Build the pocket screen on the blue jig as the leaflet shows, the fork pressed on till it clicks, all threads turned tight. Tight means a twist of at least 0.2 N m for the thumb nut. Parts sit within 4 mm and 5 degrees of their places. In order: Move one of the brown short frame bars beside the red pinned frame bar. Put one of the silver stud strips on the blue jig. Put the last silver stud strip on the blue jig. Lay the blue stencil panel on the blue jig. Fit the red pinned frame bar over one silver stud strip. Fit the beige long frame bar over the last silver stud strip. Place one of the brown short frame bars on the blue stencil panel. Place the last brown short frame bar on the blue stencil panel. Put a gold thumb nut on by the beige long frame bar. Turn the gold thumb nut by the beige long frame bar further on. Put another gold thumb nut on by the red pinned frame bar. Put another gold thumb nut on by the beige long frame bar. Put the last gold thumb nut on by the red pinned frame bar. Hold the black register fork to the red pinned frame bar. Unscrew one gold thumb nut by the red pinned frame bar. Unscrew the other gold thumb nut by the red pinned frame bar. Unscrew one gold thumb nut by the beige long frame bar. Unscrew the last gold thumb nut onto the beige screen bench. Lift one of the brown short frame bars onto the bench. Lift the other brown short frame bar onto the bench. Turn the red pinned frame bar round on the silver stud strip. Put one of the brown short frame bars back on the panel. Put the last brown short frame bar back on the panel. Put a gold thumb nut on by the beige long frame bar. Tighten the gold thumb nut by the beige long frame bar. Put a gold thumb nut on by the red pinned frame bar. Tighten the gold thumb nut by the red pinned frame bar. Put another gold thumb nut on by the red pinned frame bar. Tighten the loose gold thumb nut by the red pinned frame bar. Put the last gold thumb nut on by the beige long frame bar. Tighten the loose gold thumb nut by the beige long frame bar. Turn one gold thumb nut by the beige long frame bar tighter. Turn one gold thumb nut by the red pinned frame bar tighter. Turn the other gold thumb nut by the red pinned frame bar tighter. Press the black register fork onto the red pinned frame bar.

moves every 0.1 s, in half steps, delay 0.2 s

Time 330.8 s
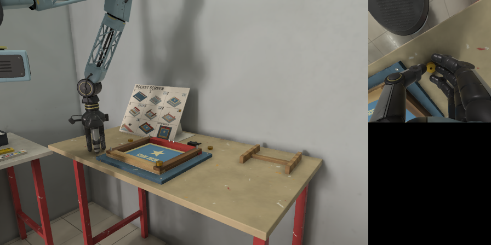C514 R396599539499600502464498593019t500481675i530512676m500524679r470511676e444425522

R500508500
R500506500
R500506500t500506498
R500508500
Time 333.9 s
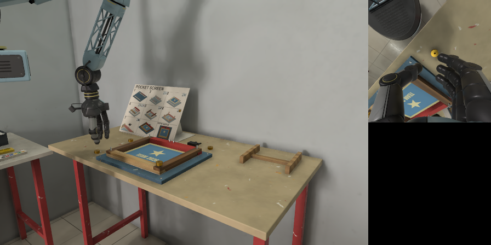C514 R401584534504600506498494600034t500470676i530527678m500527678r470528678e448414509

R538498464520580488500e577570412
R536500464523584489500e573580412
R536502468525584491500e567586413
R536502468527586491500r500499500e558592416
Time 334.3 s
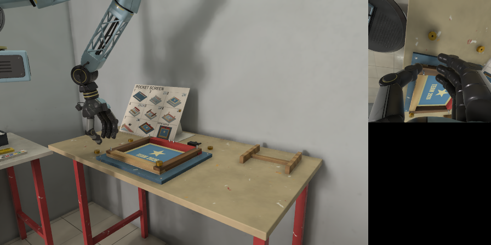C514 R409582528515598512549482585034t500470676i530527678m500527678r470528678e464423492

R534504468527584493500e552592414
R532502469529584495500e545594411
R534502472530584498500e537594408
R534502472530584500500e530596403
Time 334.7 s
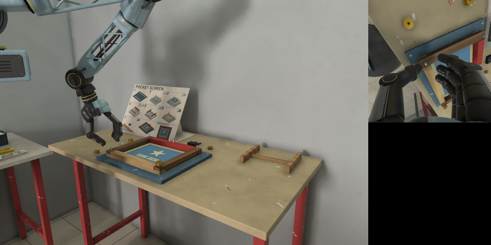C514 R417582521528595516587468539034t500470676i530527678m500527678r470527678e476439474

R534502472530584502500
R532502471530584503500
R531502473532584506500
R531502473531584508500e502588381
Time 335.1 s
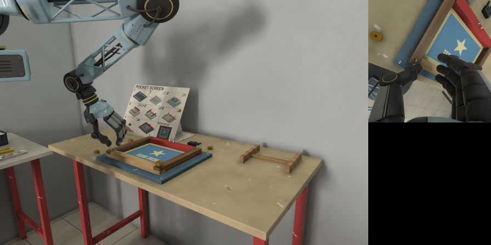C514 R424582516536592516592468477034t500470676i530527678m500527678r470527678e482457454

R534502472531582510500e490590376
R532502471529582509500e484590381
R531502473529582507500e476588393
R531500475532582506500e467588400
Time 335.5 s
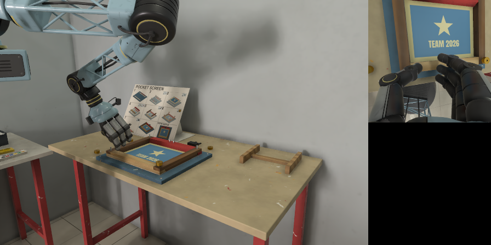C514 R431583510538592513564484424034t500470676i530527678m500527678r470527678e482473430

R531502473532582506500e461588401
R531500473532582506500e453590406
R531502475530580505500e450588414
R531500477530576503500e450574428
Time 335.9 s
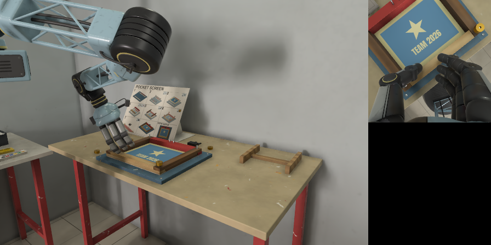C514 R437583505539592509511506401034t500470676i530527678m500527678r470527678e476491409

R531500477528576503500e466542448
R529500475528576503500e471526454
R531500473528578505500e475514457
R533500474529580507500e479500455
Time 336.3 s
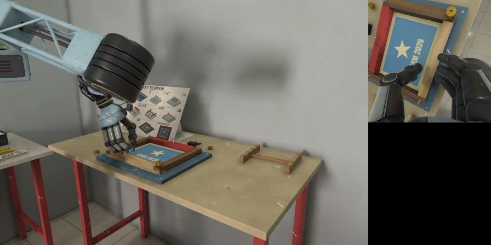C514 R444583500540592506457525413034t500470676i530527678m500527678r470527678e467505393

R536500472529582511500e477496455
R536500472526582515500e475496453
R537498472526582517500e465510452
R540498470524582517500e467506452
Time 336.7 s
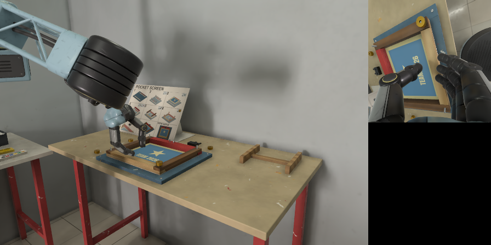C514 R450583494536593503417534456034t500470676i530527678m500527678r470527678e462506384

R540500470522584519500e465510454
R540500470520584520500e473498459
R542500469518584522500e470502460
R544500465513582524500e478490463
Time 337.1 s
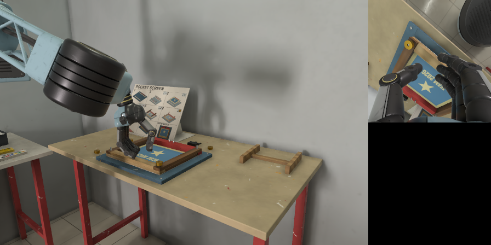C514 R459583488522597501405522523034t500470676i530527678m500527678r470527678e454508372

R546498465511582523500e472504466
R551498462509582523500e480486467
R547506463508578519500e481492474
R544516465504568515500
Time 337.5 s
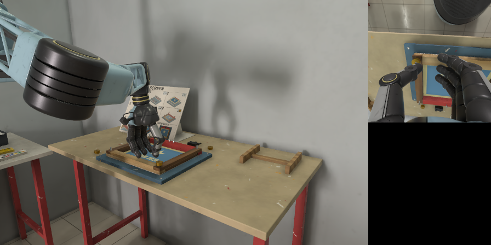C514 R467583482508600501427505569034t500470676i530527678m500527678r470527678e450508367

R529526477503552510500e481516488
R516530486502534504500e491506495
R507526495500516500500
hold
